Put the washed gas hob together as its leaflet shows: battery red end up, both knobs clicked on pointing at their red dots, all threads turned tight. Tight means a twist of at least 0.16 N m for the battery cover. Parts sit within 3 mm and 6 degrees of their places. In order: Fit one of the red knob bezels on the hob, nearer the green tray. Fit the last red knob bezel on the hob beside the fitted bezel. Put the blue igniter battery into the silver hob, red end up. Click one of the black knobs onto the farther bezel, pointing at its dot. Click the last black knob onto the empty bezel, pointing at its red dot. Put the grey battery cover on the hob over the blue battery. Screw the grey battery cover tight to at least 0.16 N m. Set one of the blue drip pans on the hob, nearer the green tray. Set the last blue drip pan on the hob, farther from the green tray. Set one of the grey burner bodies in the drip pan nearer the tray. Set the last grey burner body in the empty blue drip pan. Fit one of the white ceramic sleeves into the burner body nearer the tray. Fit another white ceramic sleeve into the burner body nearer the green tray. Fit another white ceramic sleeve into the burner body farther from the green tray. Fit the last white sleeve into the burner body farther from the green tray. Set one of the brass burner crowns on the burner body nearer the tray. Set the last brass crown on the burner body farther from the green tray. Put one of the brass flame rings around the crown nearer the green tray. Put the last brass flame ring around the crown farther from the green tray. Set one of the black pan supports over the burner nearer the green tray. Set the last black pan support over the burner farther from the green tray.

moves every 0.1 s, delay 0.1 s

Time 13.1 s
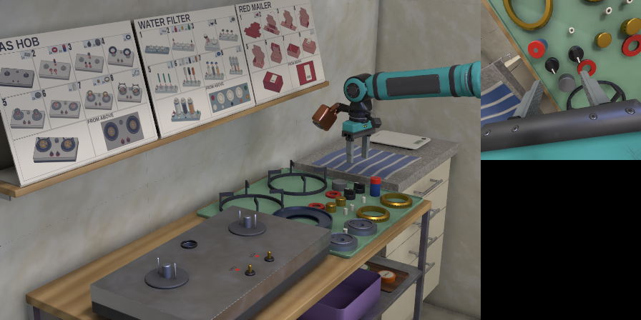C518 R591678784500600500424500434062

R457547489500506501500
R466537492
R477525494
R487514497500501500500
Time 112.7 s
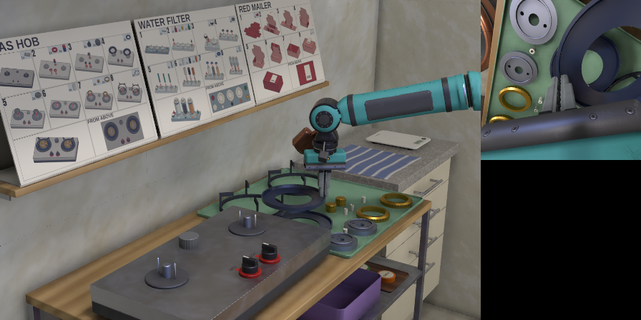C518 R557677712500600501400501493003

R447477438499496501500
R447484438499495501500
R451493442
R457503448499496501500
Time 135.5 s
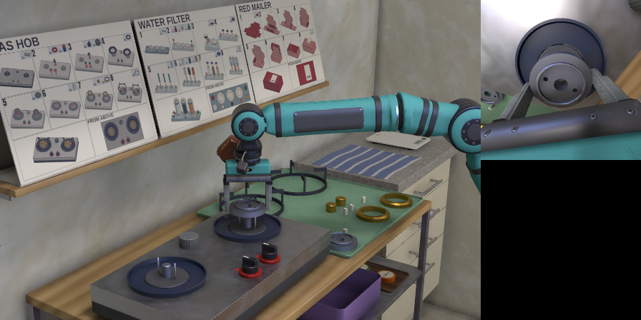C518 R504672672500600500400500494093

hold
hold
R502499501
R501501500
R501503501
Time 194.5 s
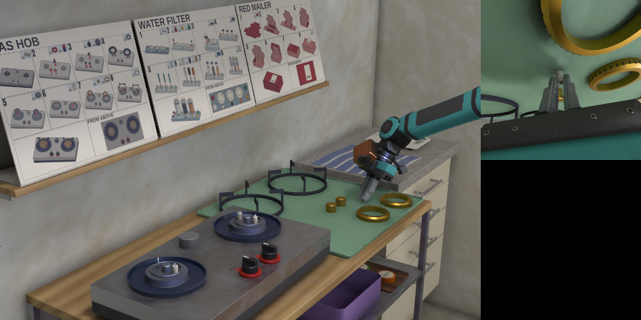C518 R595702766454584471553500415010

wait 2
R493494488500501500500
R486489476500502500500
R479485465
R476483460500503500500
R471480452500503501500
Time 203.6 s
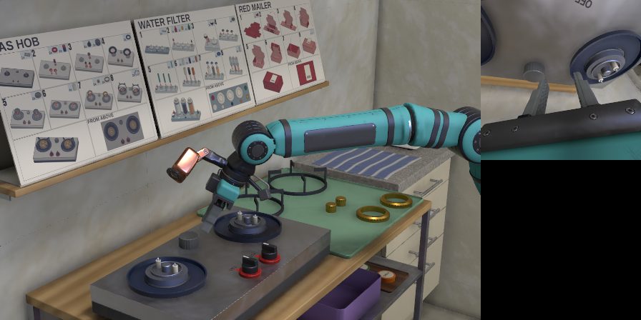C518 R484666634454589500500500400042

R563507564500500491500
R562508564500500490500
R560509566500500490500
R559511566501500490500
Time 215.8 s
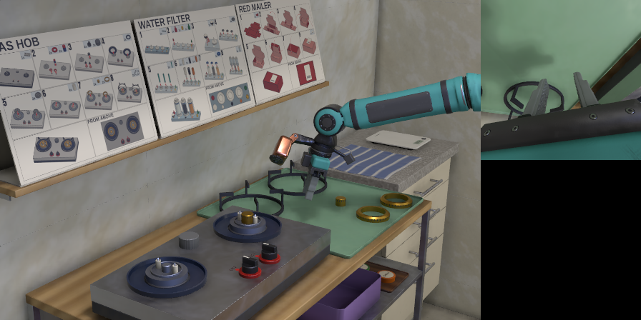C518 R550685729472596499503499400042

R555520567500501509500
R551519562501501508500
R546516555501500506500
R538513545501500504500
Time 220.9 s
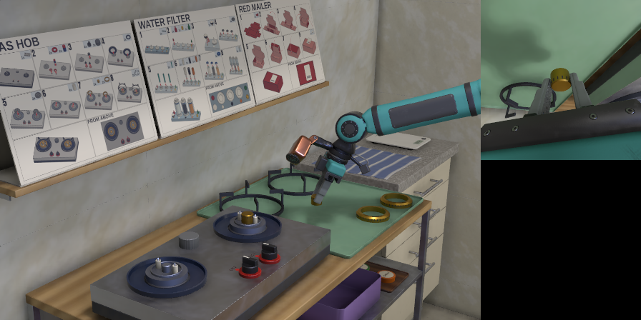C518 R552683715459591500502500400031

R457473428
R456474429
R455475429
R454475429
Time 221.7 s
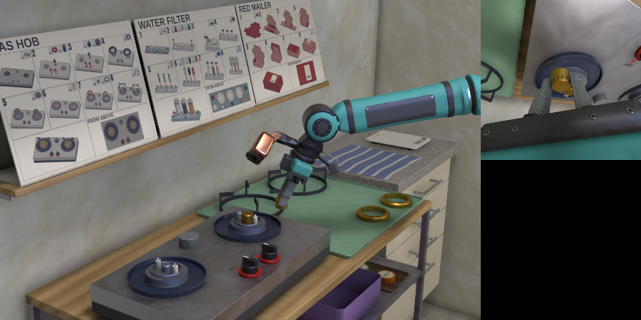C518 R524668672459591499502500400031

R447485433
R446487434
R443490436
R442493437
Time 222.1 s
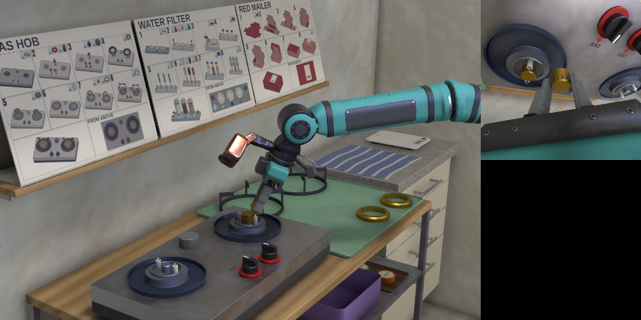C518 R508663652460591499502500400031

R440495439
R439497440
R438498440
R438499441
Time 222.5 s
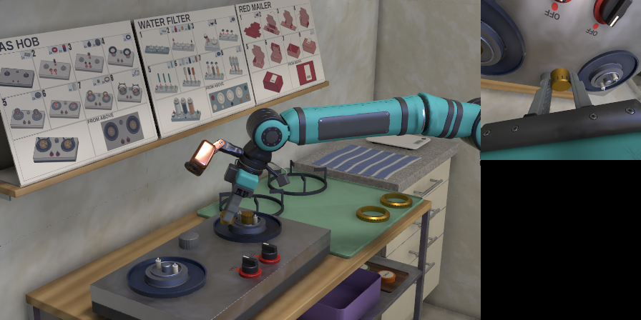C518 R489662633460591499502500400031

R440502442
R442506445
R450513452
R459519461
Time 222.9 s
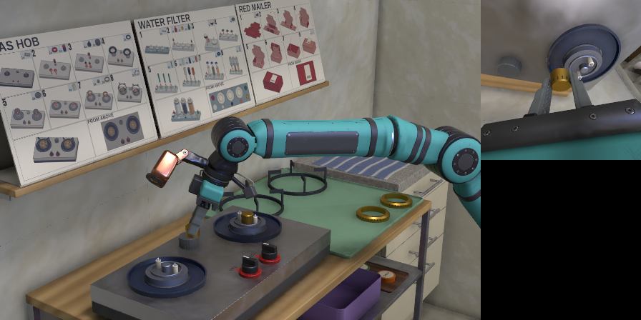C518 R470662615460591499502500400031

R472522473
R484522483
R493516492
R498508497500501500500
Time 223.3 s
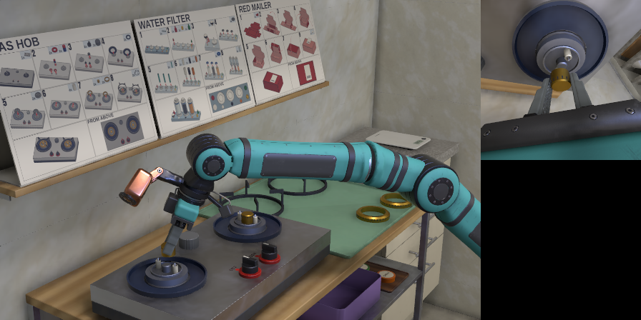C518 R459669604459591499502500400031

hold
hold
R501499500
hold
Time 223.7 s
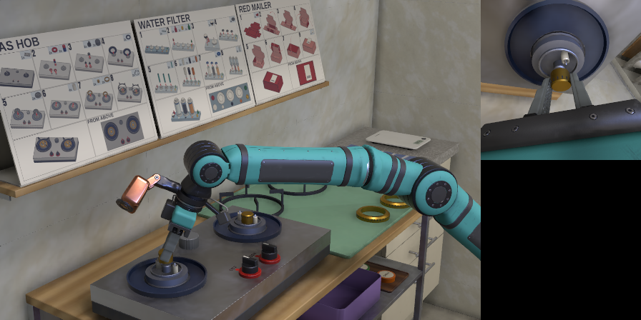C518 R458672603459591499502500400031

hold
hold
R502497501
R503497501
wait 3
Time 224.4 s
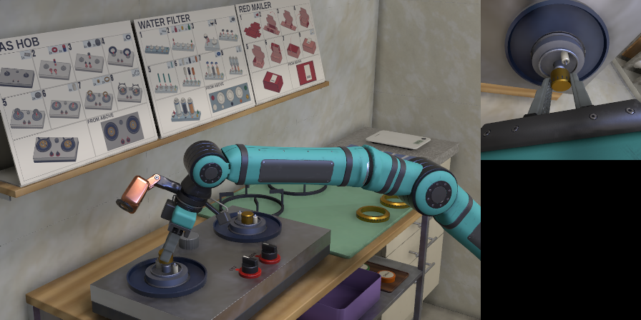C518 R458672603460591499501500400031

hold
R501499501
R501501501
R501503500
R502505500
R502505500
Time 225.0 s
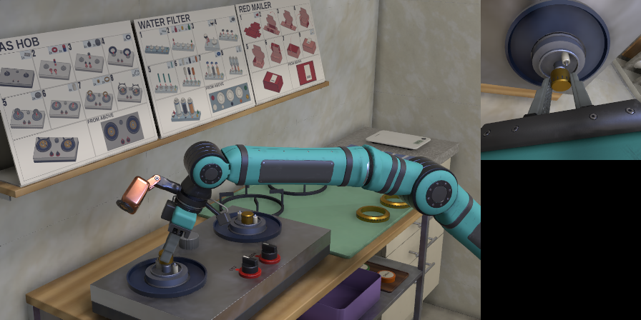C518 R458672604460591499501500400031

R502505500
R501505500
R501505500
R501505501
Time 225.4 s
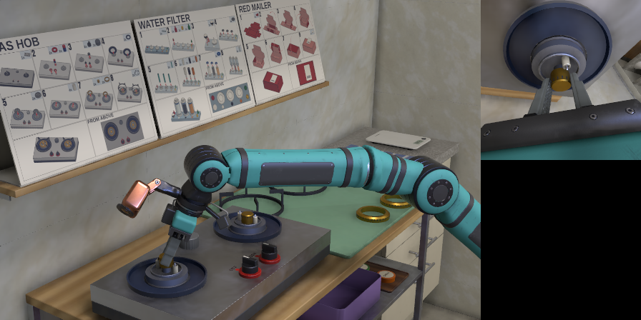C518 R458675603460591500501500400031

R502505501
R502504501
R502503500
R501502500
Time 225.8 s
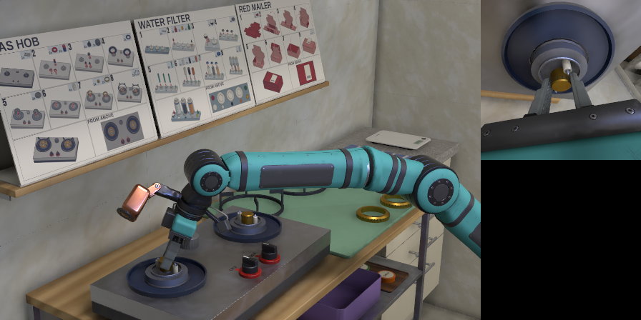C518 R458677604460591499501500400031

hold
hold
hold
R502498501500500501510
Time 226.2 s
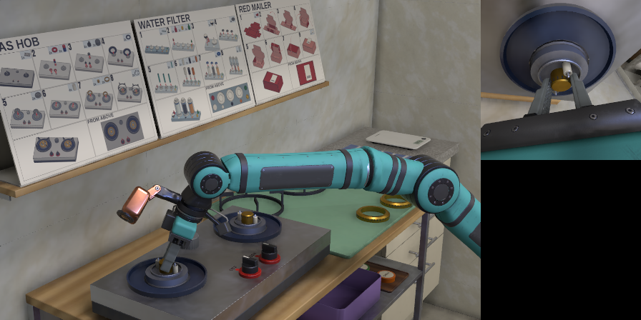C518 R458678603460591499501500400031

R502498500500500501509
hold
hold
hold
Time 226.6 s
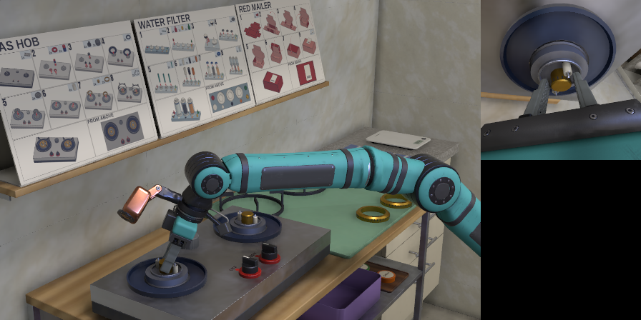C518 R458678603459591499501500400040

R501498501
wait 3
R502489500
R503480501
R506469504
R510463509
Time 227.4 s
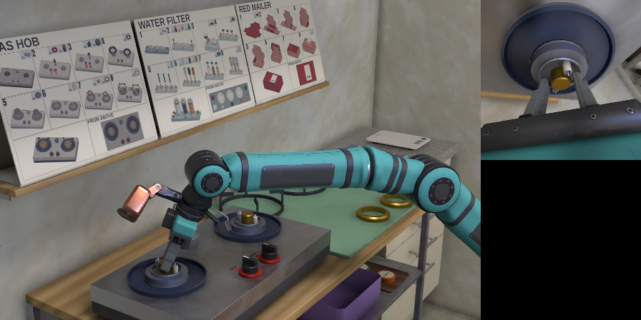C518 R458676603459591499501500400040

R519464518500500499500
R529469527500500498500
R541480539500500497500
R550491548500500497500
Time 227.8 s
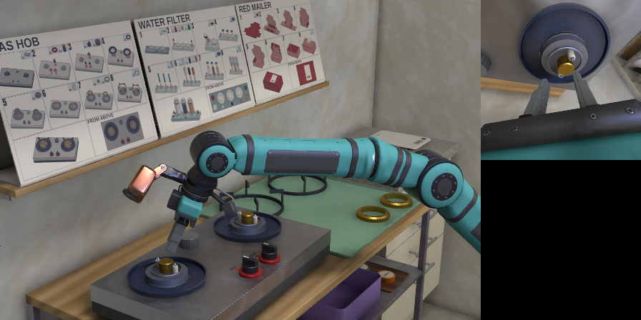C518 R464665609460592499501500400040

R558501555500500496500
R562507558500500496500
R564511561500500495500
R565513561500500494500
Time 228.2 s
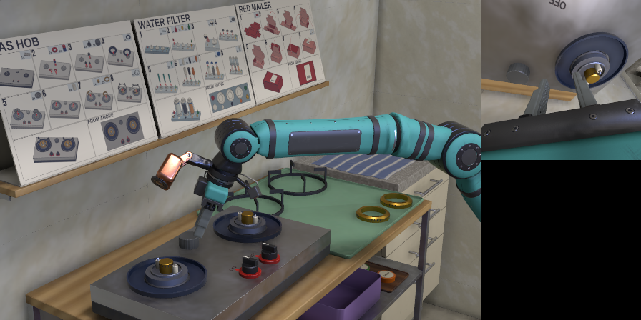C518 R478665623463593499502500400040

R565513562500500494500
R565513561500500494500
R565513561500500494500
R566513561501500493500
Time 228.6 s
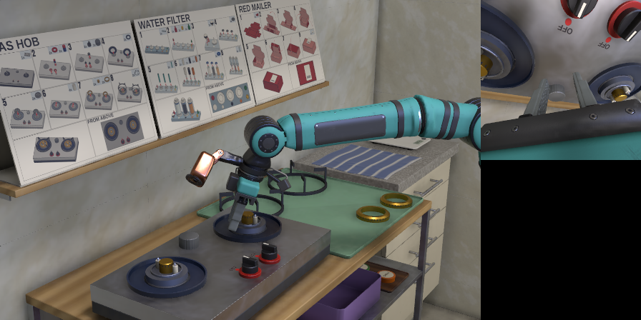C518 R497669641468595499502499400040

R565513561501500493500
R565513561501500493500
R565513561500500493500
R565513561500500493500
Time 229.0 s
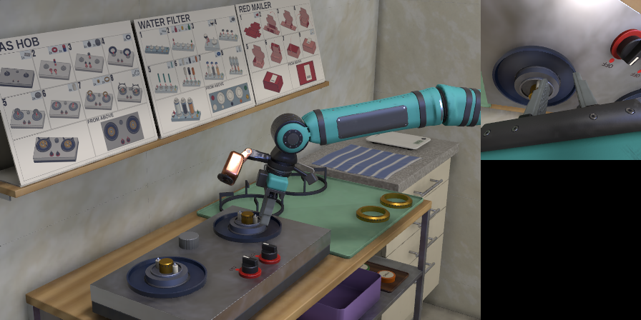C518 R517674660474597499502500400040

R565513561500500493500
R565513561500500493500
R565513561501500493500
R565512561501500493500
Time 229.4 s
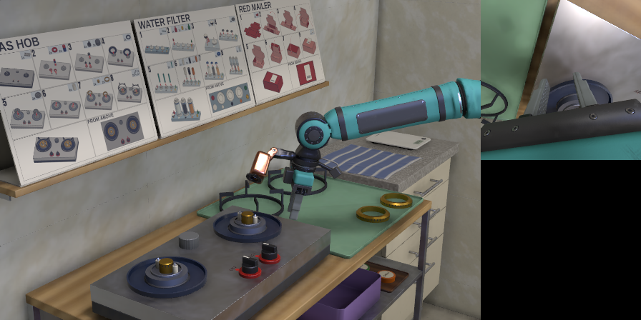C518 R536679679481598499502499400040

R565512561501500493500
R565512561501500493500
R564513561501500494500
R564513561501500494500
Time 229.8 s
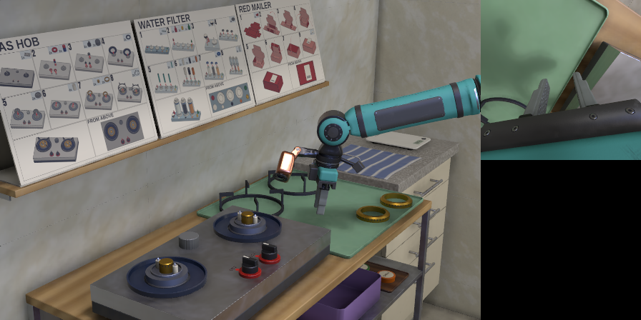C518 R558683699489599499502500400040

R564513561500500494500
R564513561500500494500
R563513561500500494500
R562514559501500495500
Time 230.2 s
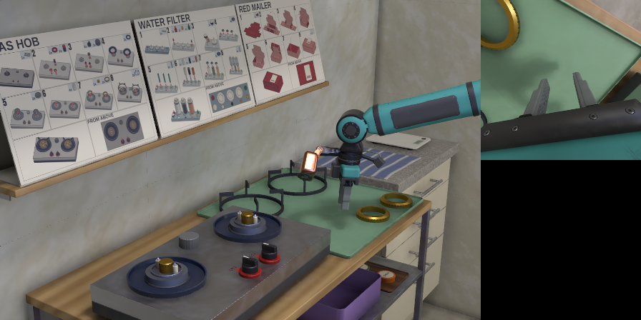C518 R575687716494600499502499400040

R556516554501501496500
R549517547501501496500
R537519536
R526519525501500498500
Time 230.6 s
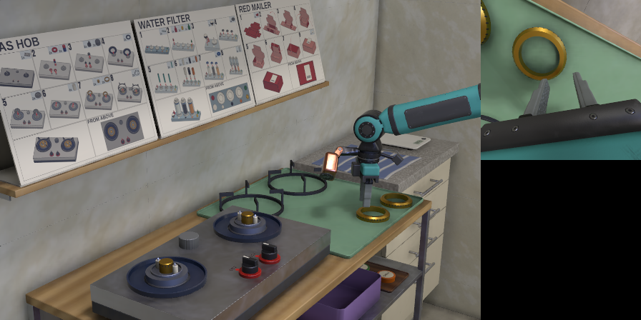C518 R593692732498600499502499400040

R515514515
hold
hold
hold
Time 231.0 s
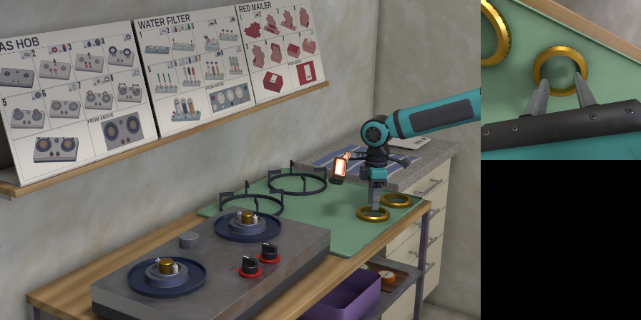C518 R599698739499600499502499400040

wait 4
R500499499
hold
hold
R500499499500500500540
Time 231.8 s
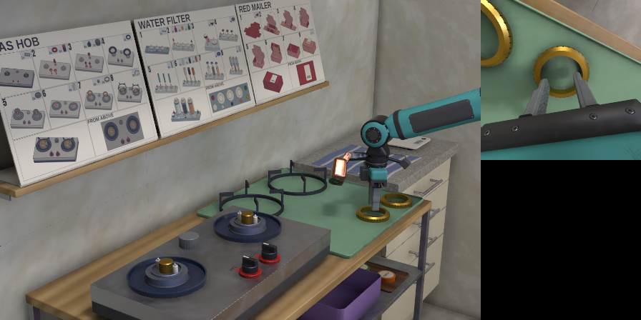C518 R599698739500600500502500400040

R500499499500500500540
R500499499500500500540
R501499500500500500535
R501499500
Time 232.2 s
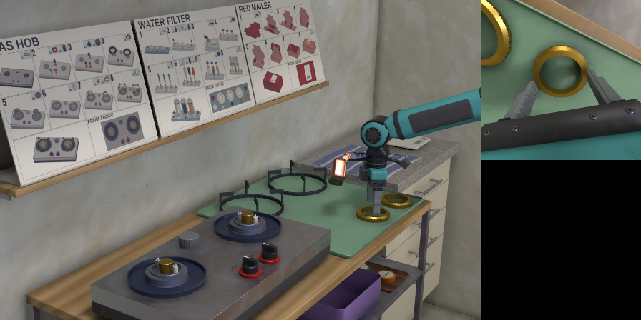C518 R599698739500600500502500400093

hold
R501501499
R501505499
R500511499
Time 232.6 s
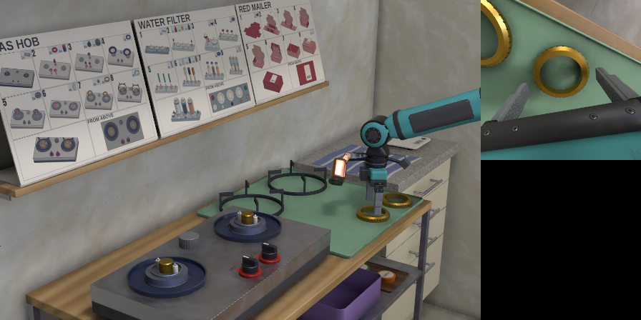C518 R599698739500600500502500400109

R500515499
R500516499
R501514499
R501510500
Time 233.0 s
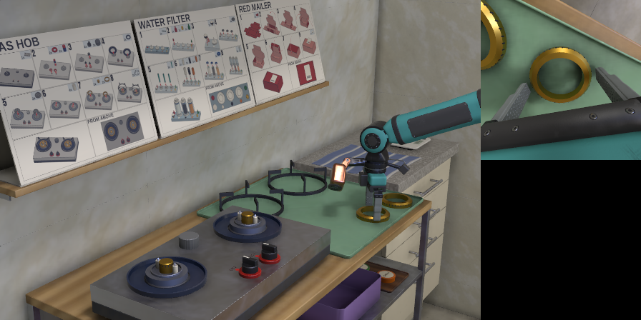C518 R599703739500600500502500400109

hold
R501502500
hold
hold
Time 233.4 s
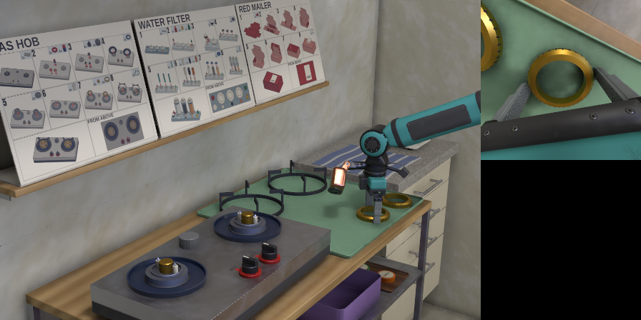C518 R599705739500600500502500400109

hold
R501499500500500500460
R501499500500500500460
R501499500500500500460
R501499499500500500490
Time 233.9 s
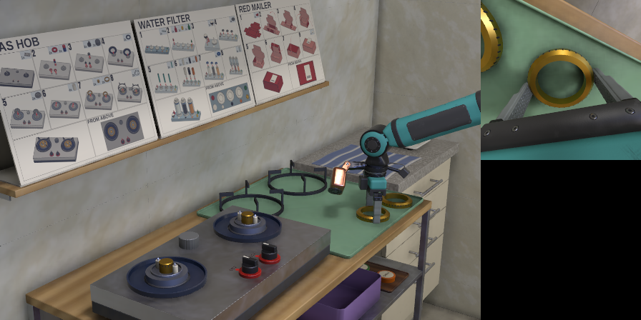C518 R599705739500600500502500400098

R501499499500500500490
R501499499500500500490
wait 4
R495495496500499500500
R488491491500498501500
R478486485500497501500
R470482479500496502500
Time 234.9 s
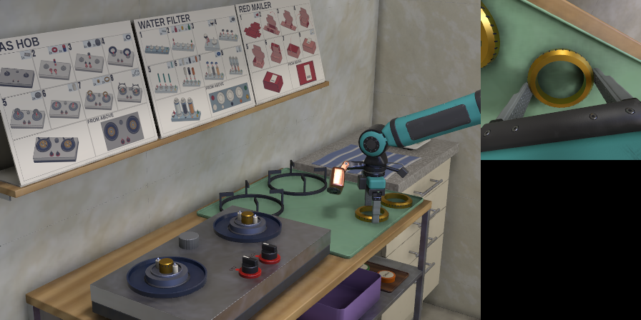C518 R597704737500600500503500400098

R460478473500496502500
R451475468500496502500
R441473464500496502500
R434471460
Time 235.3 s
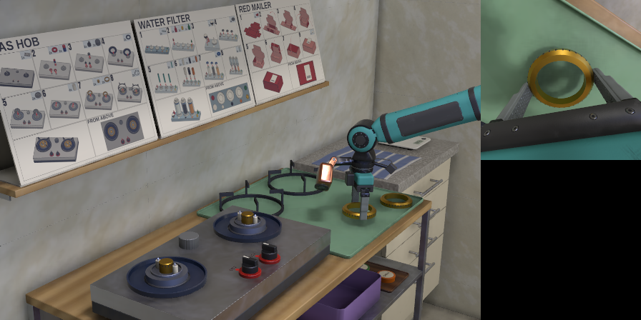C518 R585698730498600500507500400098

R430470456499497501500
R429468453499496501500
R430466450499495501500
R432465449500495501500
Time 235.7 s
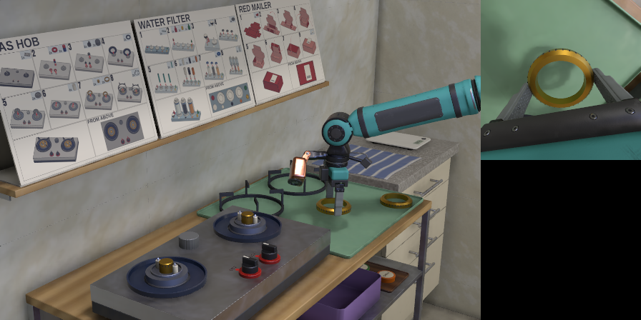C518 R564689717498600500511500401098

R432465448500494501500
R431466448500494502500
R430469448499494502500
R429472449499494501500
